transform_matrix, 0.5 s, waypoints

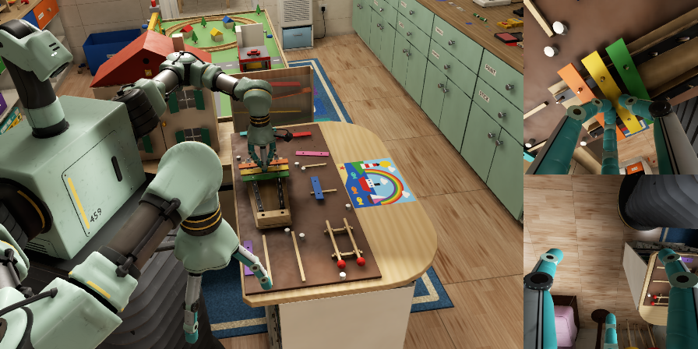R 427 -148 298, 0 0 -100, 0 100 0, 142, tips 0 -82 147, 71 41 147, -71 41 147. L 241 519 61, 1 -2 -100, 45 -89 2, 7, tips 0 22 147, 5 -4 146, -5 -4 146. Base. Camera 701 -541 863, -33 74 -59, 93 35 -7
right matrix: -1.000 0.000 -0.002 0.427 0.000 1.000 -0.001 -0.148 0.002 -0.001 -1.000 0.298; gripper: 0.142; thumb: 0.000 -0.082 0.147; index: 0.071 0.041 0.147; middle: -0.071 0.041 0.147
left matrix: 0.894 0.447 0.006 0.241 0.447 -0.894 -0.021 0.519 -0.004 0.021 -1.000 0.061; gripper: 0.007; thumb: 0.000 0.022 0.147; index: 0.005 -0.004 0.146; middle: -0.005 -0.004 0.146
base: 0.000 0.000 0.000

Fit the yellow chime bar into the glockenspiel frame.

right matrix: -1.000 0.000 -0.001 0.428 0.000 1.000 0.000 -0.149 0.001 0.000 -1.000 0.298
left matrix: 0.894 0.448 0.007 0.241 0.448 -0.894 -0.020 0.519 -0.003 0.022 -1.000 0.065; gripper: 0.023; thumb: 0.000 0.024 0.146; index: 0.019 -0.011 0.146; middle: -0.019 -0.011 0.146
base: 0.000 0.000 -0.001
